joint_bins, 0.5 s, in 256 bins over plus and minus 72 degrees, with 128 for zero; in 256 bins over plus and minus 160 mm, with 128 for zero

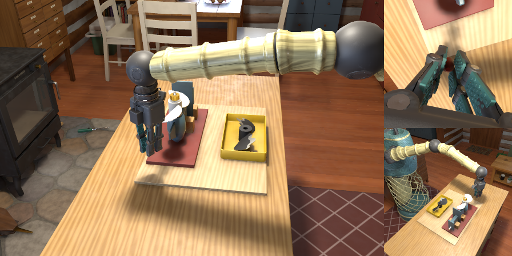R joints 109 -7 -46 45 47 -77 115, 1008 -371 122, 0 0 -100, -62 78 0, 14. Torso joints 598. Camera 1005 481 720, -11 -83 -54, -99 14 -2

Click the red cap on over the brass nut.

137 130 124 127 126 118 125 0 128
